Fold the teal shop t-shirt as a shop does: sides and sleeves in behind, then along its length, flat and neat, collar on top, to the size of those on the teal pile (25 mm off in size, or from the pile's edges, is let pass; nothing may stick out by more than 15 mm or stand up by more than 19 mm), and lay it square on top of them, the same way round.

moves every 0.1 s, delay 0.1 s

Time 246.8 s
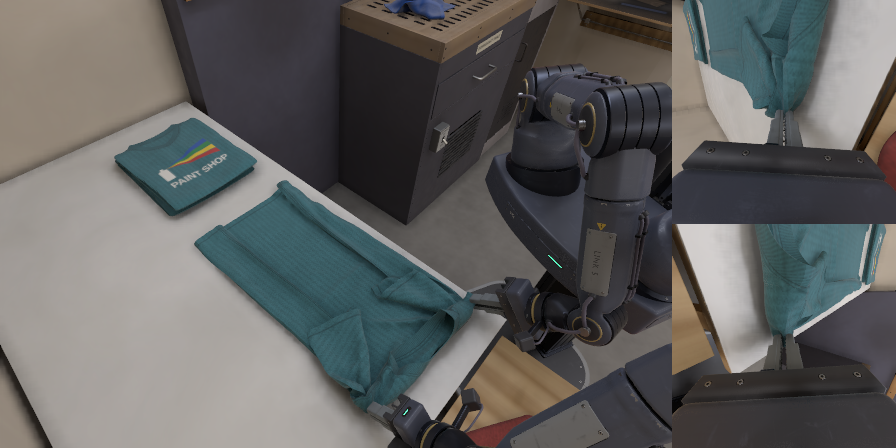C549 R571684355444565552453424544005e596578361 L514685301445565553547576456002e593585286

L500499502
hold
hold
hold
R500499501
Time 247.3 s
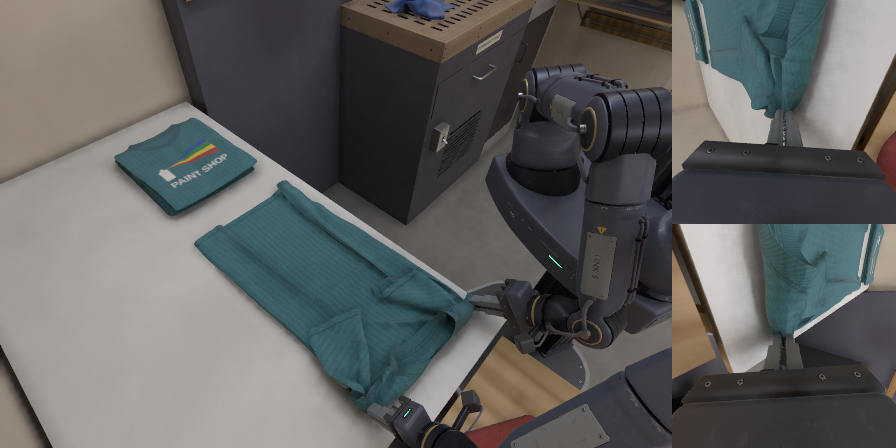C549 R571685355444564553453423544005e596578361 L514685301445564553547577456002e593585285

hold
R500499501
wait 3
R500499501500501500505 L501499501500500500510
L501499501500500500508
R501499501500500500513 L500499501500500500516
R501499501500500500500 L500498501
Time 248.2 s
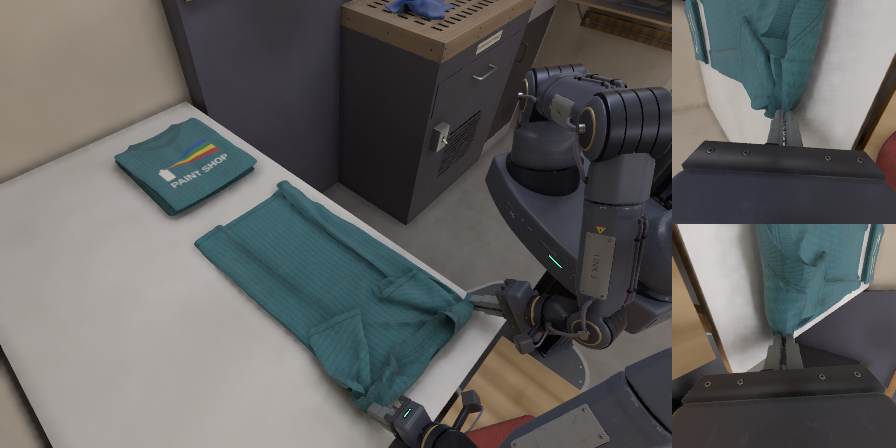C549 R571685355445564553454423544006e596578361 L514685301445564553547577456002e593585285

R501498500500500500503 L501497500500500500512
R502496499499500499500 L503496499499500499500
R503495497498500498504 L504495498498500498504
R503493495496500496500 L505493497496500497500
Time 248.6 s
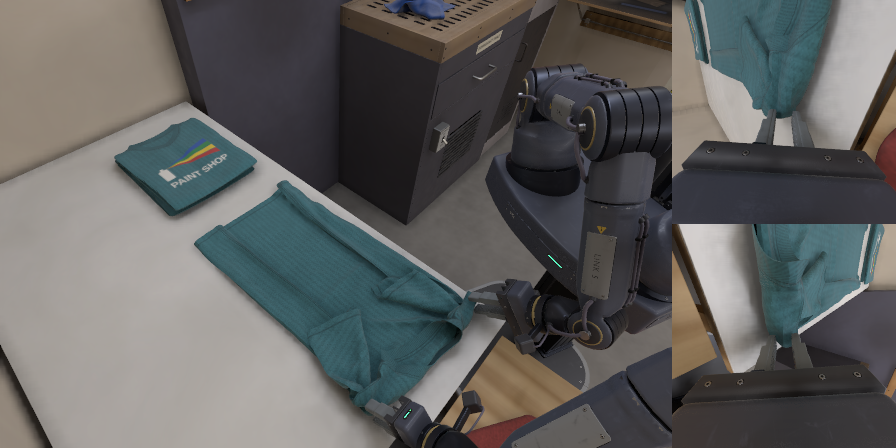C549 R572684354445565553453424545022e596578361 L515684300445565553547576456022e593584286

R504490493494500494504 L507490496494500494504
R504485490492500492500 L508484495492500492500
R503480489491500491504 L508479495491500490504
R500476489490500489500 L506475496490500489500
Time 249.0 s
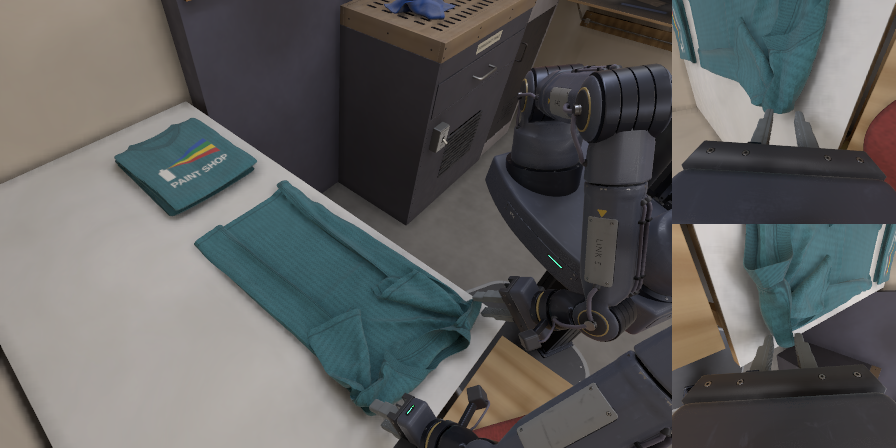C549 R573680350451573547447432551030e592571365 L517680298450573547553568450030e592576290

R498473491489500488504e474472529 L504472497489500488504
R495472494489500488500 L501471500489500488500
R493471496489500488504 L499471502488500488504
R491473499489500488500 L497474505488500488500
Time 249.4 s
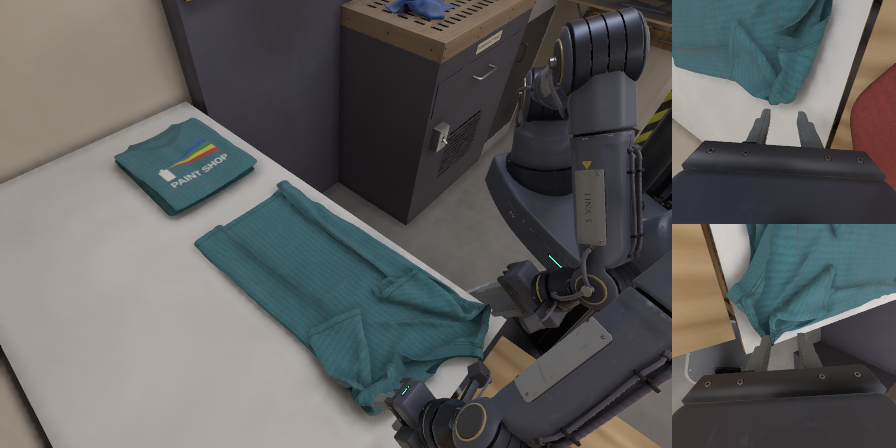C549 R572669346464587534437450560038e583559377 L519669296464586535563550441038e590564304

R490476502489500489504 L495476507489500488504
R489480506488501488500 L492480509489500487500
R490485507489500489500 L492485509489500488500
R494492506494500493500 L495491507493500493500
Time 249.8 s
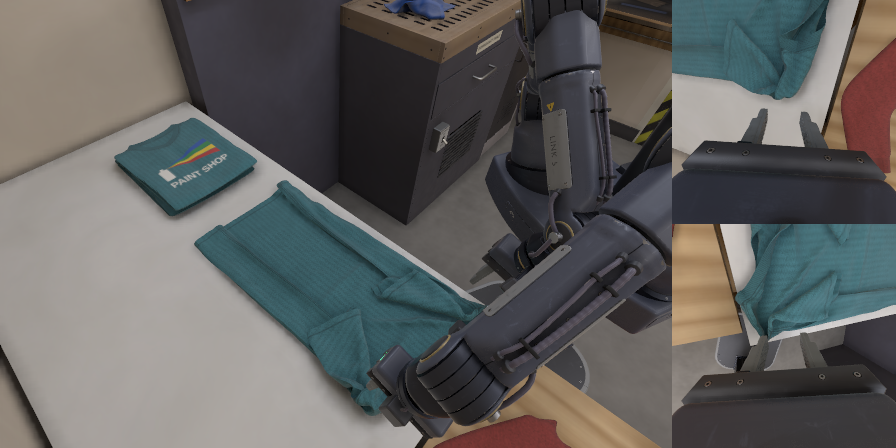C549 R568659346480596519431473567046e573550394 L517659298480596519570527434046e586560320

R499497503
hold
hold
hold
